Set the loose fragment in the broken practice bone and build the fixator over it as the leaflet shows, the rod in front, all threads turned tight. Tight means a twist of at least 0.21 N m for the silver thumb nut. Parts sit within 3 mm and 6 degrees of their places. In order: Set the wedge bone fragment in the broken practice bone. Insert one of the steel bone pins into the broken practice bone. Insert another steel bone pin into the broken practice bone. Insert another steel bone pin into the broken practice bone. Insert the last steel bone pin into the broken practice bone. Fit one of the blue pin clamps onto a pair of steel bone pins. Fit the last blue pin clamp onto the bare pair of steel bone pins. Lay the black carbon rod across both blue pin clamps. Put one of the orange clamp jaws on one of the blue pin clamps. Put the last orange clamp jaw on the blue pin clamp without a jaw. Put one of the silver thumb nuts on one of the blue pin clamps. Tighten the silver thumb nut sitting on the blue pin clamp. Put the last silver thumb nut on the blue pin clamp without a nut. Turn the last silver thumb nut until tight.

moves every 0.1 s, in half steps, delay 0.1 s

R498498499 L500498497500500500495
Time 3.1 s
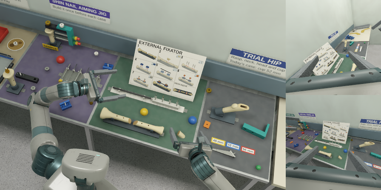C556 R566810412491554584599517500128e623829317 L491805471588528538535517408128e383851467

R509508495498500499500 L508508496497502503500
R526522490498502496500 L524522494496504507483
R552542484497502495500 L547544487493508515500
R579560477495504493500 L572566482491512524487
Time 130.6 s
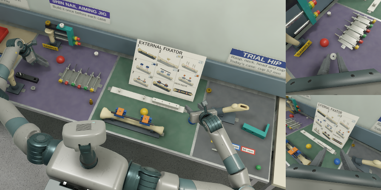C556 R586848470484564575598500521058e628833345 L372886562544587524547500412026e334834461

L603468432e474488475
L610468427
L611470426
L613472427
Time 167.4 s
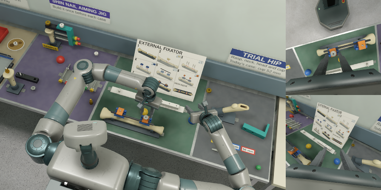C556 R586848470484564575598501521058e628833345 L525864463500600500406500533042e445805487

L450496516500466500500
L430498522500462500500
L415498528500458500500
L404502532500456500500
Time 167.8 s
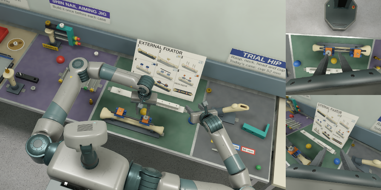C556 R586848470484564575598501521058e628833345 L516863466500600500400500503042e433805491

L395504535500454500500
L387508539500454500500
L380508541500454500500
L376510543499456502500
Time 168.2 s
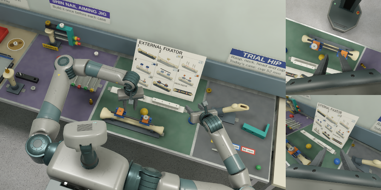C556 R586848470484564575598501521058e628833345 L500864472500600500402500478042e418806493

L373512543499456502500
L373514543499458502497
L373516543500460500500
L373516543502460501500
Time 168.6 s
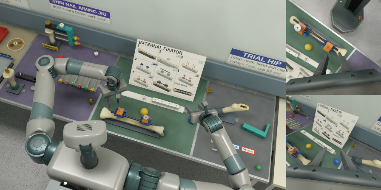C556 R586848470484564575598501521058e628833345 L479867480500600500412500453039e395808493

L373516543500460503500
L373516543500460503500
L373516543499462502500
L370516543500462500500e383508447
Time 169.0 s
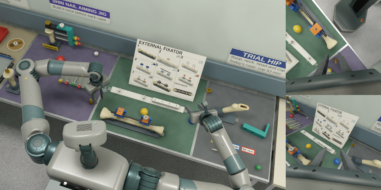C556 R586848470484564575598501521058e628832345 L456870488500600500426500432039e372811488

L372518545500462500500e388506444
L372518545502462501500e395506439
L373518543502462501500e408508439
L373518543502462501500
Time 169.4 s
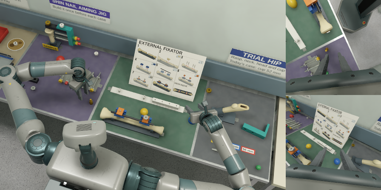C556 R586848470484564575598501521058e628832345 L434873496500600500444500417039e351813477

L373520543500462500500
L373522543500460500500
L375520544502460501500
L376520543502460501500
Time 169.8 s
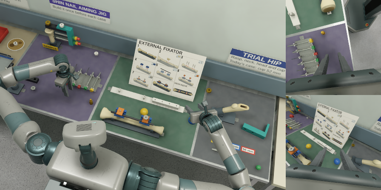C556 R586848470484564575598501521058e628832345 L412877504501600499466500406039e336815466

L376522543502458501500
L376524543502456501500
L377524541502456501500e465498458
L382524539502456501500
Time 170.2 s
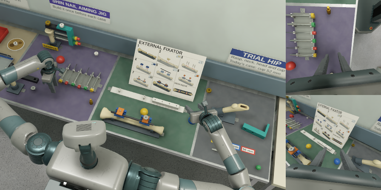C556 R586848470484564575598500521058e628833345 L390881512500600500491500400039e326816455

L387522539502454501500
L395524535502454501500
L402524533502454501500
L415522528502458501500
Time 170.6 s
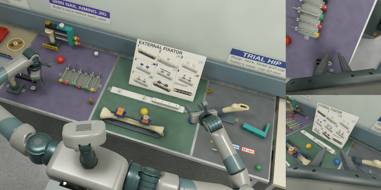C556 R586848470484564575598500521058e628832345 L367886520500600500522500403039e321816448

L428520524502462501500
L449516517502470501500
L467512512500480500500
L483504504500488500500
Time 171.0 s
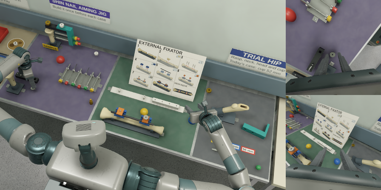C556 R586848470484564575598500521058e628832345 L356890524500600500542500409039e320817447

L492500501
hold
hold
hold
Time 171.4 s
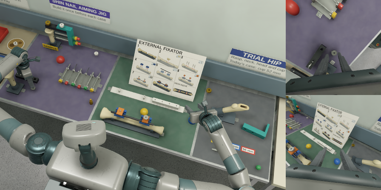C556 R586848470484564575598500521058e628832345 L353891525500600500547500412039e320817447

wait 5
L503498497
hold
L503498497
hold
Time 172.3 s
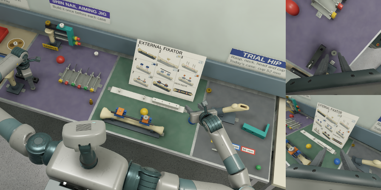C556 R586848470484564575598500521058e628832345 L354891525500600500547500412039e320817447

hold
L503506497
L503518497
L504534495
L502544494
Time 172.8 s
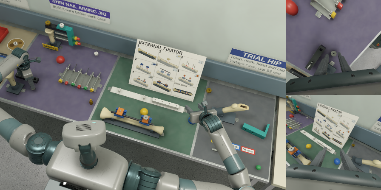C556 R586848470484564575598500521058e628832345 L354893525500600500547500412039e320818447

L502544494
L501536496502500501500
L501526496
L501514498
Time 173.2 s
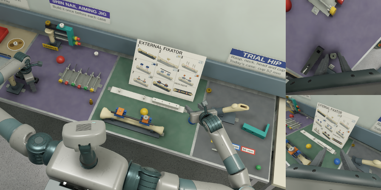C556 R586848470484564575598500521058e628832345 L354900524500600500547500412039e320820447

L501506498
hold
hold
L501498498500500500461
hold
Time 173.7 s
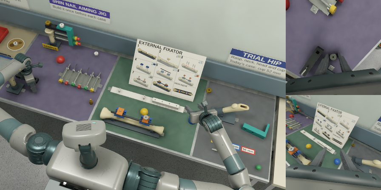C556 R586848470484564575598500521058e628832345 L355902524500600500547500412039e320820447

hold
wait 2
L500498497
L500496497
L500484497
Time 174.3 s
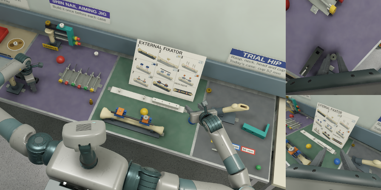C556 R586848470484564575598500521058e628832345 L355902524500600500547500412026e320820448

L500468497
L500448500
L500434500
L501436498
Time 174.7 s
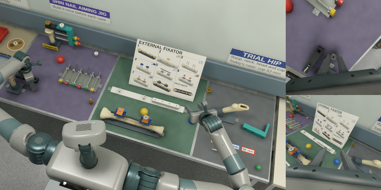C556 R586848470484564575598500521058e628832345 L355896524500600500547500412026e320819447

L500448497
L500470497
hold
hold
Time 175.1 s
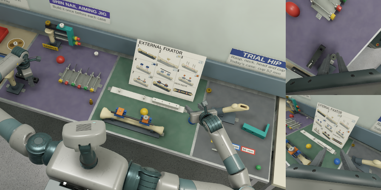C556 R586848470484564575598500521058e628832345 L355888524500600500547500412026e319817447

hold
L509492495500494500500e502494504
L522486489500488500500e503492505
L544478482500476500500e503492505
L563472474500468500500e507492511
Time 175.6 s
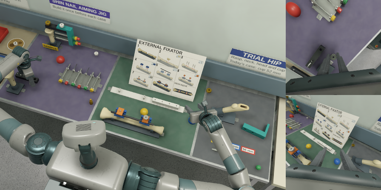C556 R586848470484564575598500521058e628833345 L357887524500600500551500414026e319816447

L585470467500460500500
L602468462500458500500
L613468458500456500500
L618468455500456500500
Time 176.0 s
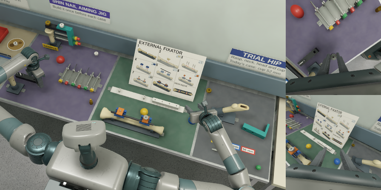C556 R586848470484564575598500521058e628833345 L372882518499600500570501428026e321815449

L619468453498458499500
L621470452498460499500
L622472453498462499500e549494557
L622474453500462500500e554488560
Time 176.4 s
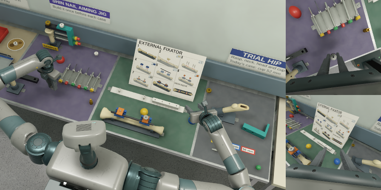C556 R586848470484564575598500521058e628833345 L393877510499600500586501449026e326815456

L622474453500462500500
L621476452500464500500
L622474453500464500500
L622476453500464500500
